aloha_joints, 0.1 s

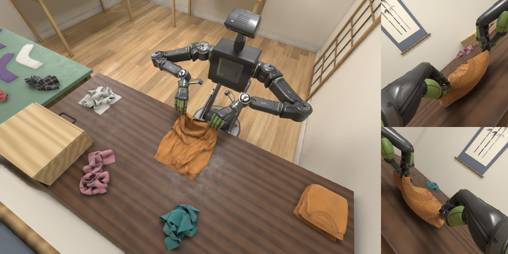R joints 67 59 -68 134 22 -54 64, 488 -115 106, 53 25 -81, 74 34 58, 0, tips 15 41 124, 22 51 126, 5 42 123, -13 47 121, -27 49 109. L joints 89 52 -93 133 16 -56 81, 491 71 108, 53 -25 -81, -73 35 -59, 0, tips 16 -40 125, 22 -53 126, 3 -48 126, -12 -47 122, -28 -49 109. Torso joints 243. Base. Camera 1047 191 886, -51 -23 -83, -48 88 5
[1.559, 0.905, -1.625, 2.319, 0.279, -0.986, 1.417, 0.00, 0.016, -0.040, 0.125, 0.022, -0.053, 0.126, 0.003, -0.048, 0.126, -0.012, -0.047, 0.122, -0.028, -0.049, 0.109, 1.175, 1.031, -1.193, 2.345, 0.392, -0.945, 1.122, 0.00, 0.015, 0.041, 0.124, 0.022, 0.051, 0.126, 0.005, 0.042, 0.123, -0.013, 0.047, 0.121, -0.027, 0.049, 0.109, 0.243, 0.000, 0.000, 0.000]

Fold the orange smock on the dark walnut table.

[1.470, 0.918, -1.627, 2.354, 0.121, -1.002, 1.470, 0.00, 0.021, -0.082, 0.099, 0.018, -0.026, 0.112, 0.006, -0.035, 0.118, -0.012, -0.047, 0.122, -0.028, -0.049, 0.109, 1.076, 1.052, -1.188, 2.379, 0.235, -0.912, 1.190, 0.00, 0.021, 0.081, 0.099, 0.019, 0.025, 0.113, 0.005, 0.035, 0.119, -0.013, 0.047, 0.121, -0.027, 0.049, 0.109, 0.243, 0.000, 0.000, 0.000]
